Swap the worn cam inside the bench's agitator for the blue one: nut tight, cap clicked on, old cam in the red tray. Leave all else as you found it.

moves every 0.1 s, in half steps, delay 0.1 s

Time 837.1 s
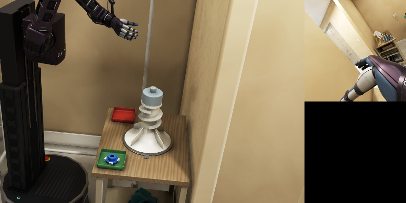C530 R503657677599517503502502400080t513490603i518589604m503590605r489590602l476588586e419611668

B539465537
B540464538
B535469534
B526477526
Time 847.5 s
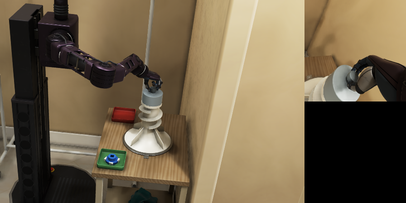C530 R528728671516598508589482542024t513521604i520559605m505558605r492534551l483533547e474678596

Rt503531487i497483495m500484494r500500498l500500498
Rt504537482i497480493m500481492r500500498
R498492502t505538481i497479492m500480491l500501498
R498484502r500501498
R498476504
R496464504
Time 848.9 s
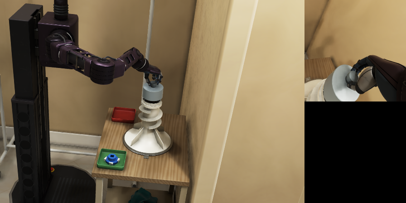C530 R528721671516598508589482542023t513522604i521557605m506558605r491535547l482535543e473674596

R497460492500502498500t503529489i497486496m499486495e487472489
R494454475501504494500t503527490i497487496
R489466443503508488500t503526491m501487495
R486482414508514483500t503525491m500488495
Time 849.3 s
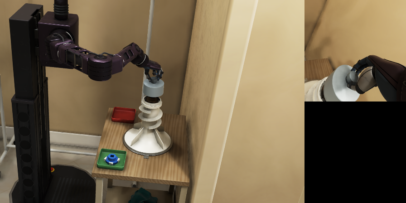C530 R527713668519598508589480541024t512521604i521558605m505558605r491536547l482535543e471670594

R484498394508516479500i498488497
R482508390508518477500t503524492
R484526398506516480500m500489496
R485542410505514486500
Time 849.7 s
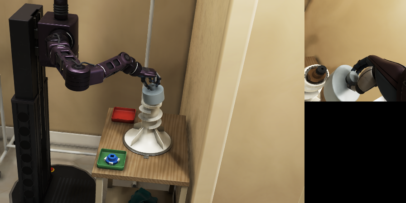C530 R525713646534593511589464528024t513521604i520558605m505557605r491536547l482535543e452674581

R488564420503510492500
R490578433500506496500i498489497
R494566453500504500500
R497546472
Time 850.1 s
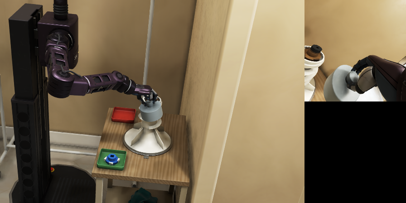C530 R523726630540591510588459522024t513521604i520558605m506557605r491536547l482535543e437680576

R496534480500504500500e484516498
R496532480e480530500
R496532480e476538500
R496536478498502500500e480538502
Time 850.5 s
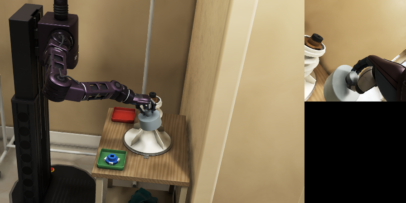C530 R522734625540591510589459521024t513521604i520558605m506557605r491536547l482535543e434684576

R496552476498502504500e480546504
R497566474497502506500e483548506
R496582476499504508500e491558513
R499596486497502512500e496566518
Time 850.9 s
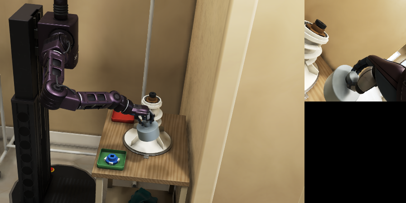C530 R521746619537592508590462520024t513521604i520558605m506557605r491536547l482535543e430693576

R500608496496502518500e507576527
R502612502496500520500e515574532
R504610502494500520500
R502604502494500518500
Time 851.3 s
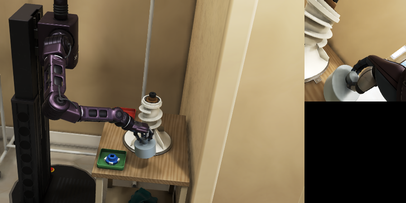C530 R521768618526596506594474520024t513521604i520558605m506557605r491536547l482535543e431708581

R502586502497500514500
R500562504
R500538502498500504500
R498522502
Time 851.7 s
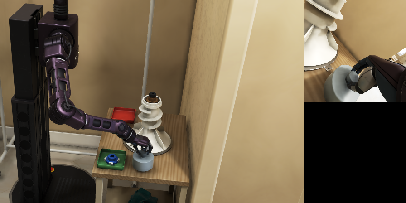C530 R521785618518598504596482521024t513521604i520558605m506557605r491536547l482535543e436716587

R500510502t501513496i499494498m500494498
Rt500501500i500499500m500499500
Rt500498500i500502500m500502500
Rt500496500i500504500m500504500
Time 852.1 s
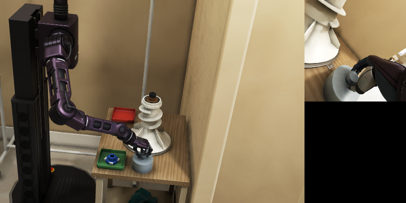C530 R521787618517598503596483521027t513519604i520559605m506558606r491536547l482535543e436718588

Rt500491500i500509500m500509500r500500501l500500501
Rm500508500r500499504l500499503
Rt500495500i500504500m500504500r500499503l500498505
Rt500499500r500499505l500499503
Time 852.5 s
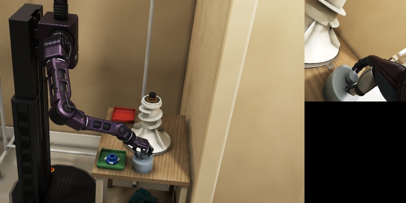C530 R521787618517598503596483521043t513511605i520567605m506567606r492535549l482534545e436718588

Rt500501500
Rr500500503l501500501
hold
Rr500500502l500500501
Rl500500501
Rl500500501
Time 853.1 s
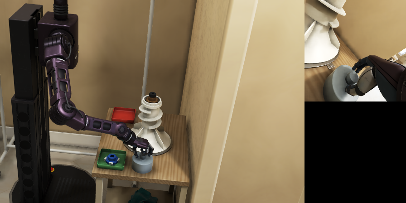C530 R521787618517598503596483521042t513512605i520567605m506567606r492535555l482533548e436718588

R500492502r500499501l500500501
R500482502l500500501
R500462500
R498444500500502498500l501500501
R498426502500504496500
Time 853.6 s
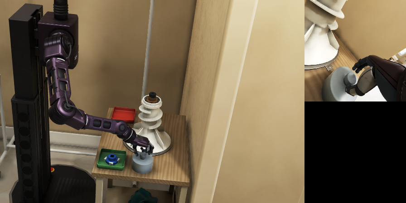C530 R521783618517598503596483521042t513512605i520567605m506567606r492534556l482533549e436716587

R498414502503508494500
R498398502503510490500
R498390504501512488500
R497390508501514488500
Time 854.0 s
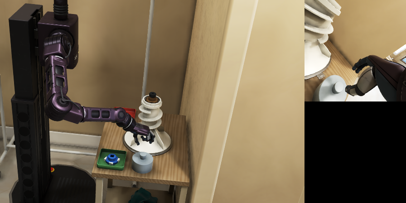C530 R521766618522598503596478516042t513512605i520567605m506567606r492534556l482533550e433708582

R501394514501516488500
R503404532503522494500
R507414553502528500500
R507436555502524502500
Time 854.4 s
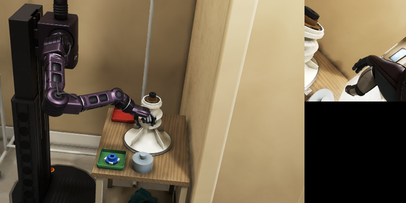C530 R521744621529596501596471503042t513512605i520567605m506567606r492534556l482533550e432703580

R508460543500518502500
R505474533500514504500
R503476532500514504500e544514522
R504474539500512504500e556470507
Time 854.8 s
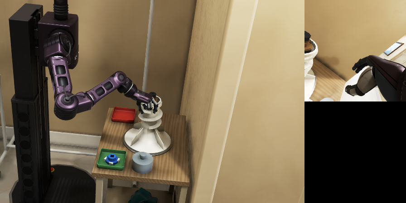C530 R523734630527596498596473489042t513512605i520567605m506567606r492534556l482533550e442709585

R506474541502510502500e565418494
R505478533502510502500e561388488
R500482522500510502500e553386495
R498482520500510504500e548390505
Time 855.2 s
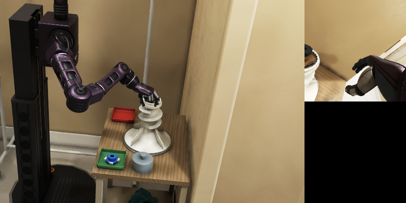C530 R524729637525597496595474481042t513512605i520567605m506567606r492534556l482533550e454697585

R500482518500510504500e547388515
R502482520502510504500
R502482518500510502500
R500482520500510502500e537410536
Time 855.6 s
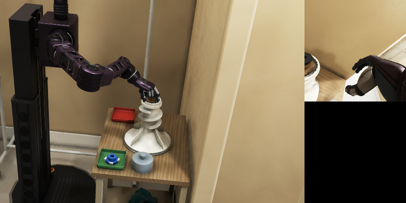C530 R524726641523597495594476474042t513512605i520567605m506567606r492534556l482533550e463677588

R502480524500512504500t500497500i499503500m500503500e540398546
R506476545501526506500e558376586
R508472563505544509500t500497500i500503500e570368631
R511482571507564511500e569386661
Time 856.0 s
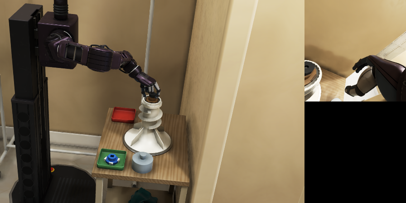C530 R525722646520598494591479464046t513510605i520569605m506569605r492534556l482533550e473657599

R511500571511576511500e557430662
R510512567513582511500e544466649
R508516563513582511500e534490632
R504520561513578511500e527506615
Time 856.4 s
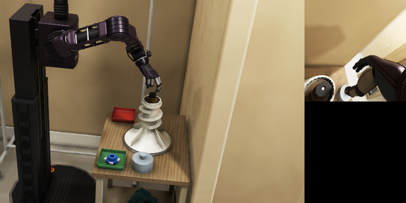C530 R527721660509599493563489423048t513509605i520570605m506570605r492534556l482533550e485641631

R503524555513572509500e521516598
R502530540509560507500e515522574
R500534522506546505500e513528551
R499538508502534502500e513532531
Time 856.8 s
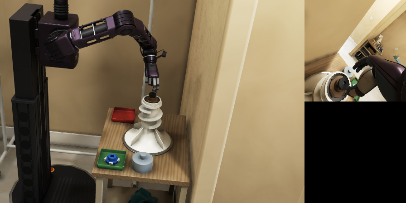C530 R528726671501600499517499401048t513509605i520570605m506570605r492534556l482533550e489643652

R498538502500528500500e512532521
R496530502500520500500e509524515
R496520502500514500500t500505500i500495500m500495500
R498508502t500513500i500488500m500488500
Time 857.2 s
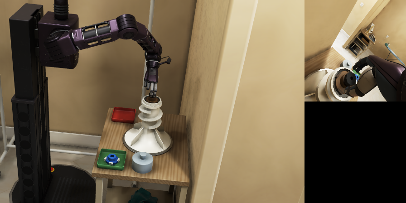C530 R528734672500600500496500400048t513509605i520570605m506570605r492534556l482533550e492649657

R498502502i500488500m500488500
Rt500505500i500495500m500498500
R498500500t500505499i499499499m499499499r500500499
Rt501513496i499496498m499495497r500500498l500500498
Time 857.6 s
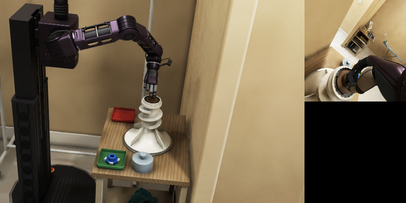C530 R528735672500600500493500400030t513517605i520560606m506560606r492534556l482533550e492651657

Rt502522493i499491497m499490496r500500497
Ri499491498
Rt502522493i499489498m500490497r500500498l501500498
Rr500500498
Rr500500498l501500498
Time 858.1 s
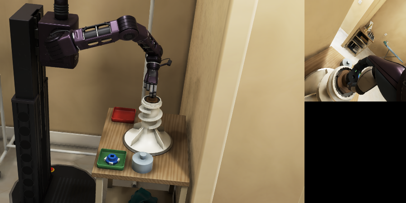C530 R528735672500600500493500400026t512520604i520558605m505558604r492533552l483533547e492651657

Rr500500498l500500498
Rt503523493r500500498
hold
R498498500500486500500t504532488i498485496m500486495r500501498l500501498
R500498498500454500500t505537483i498482494m500483493e496488476
R500498498500418498500t505539481i497480493m499481492
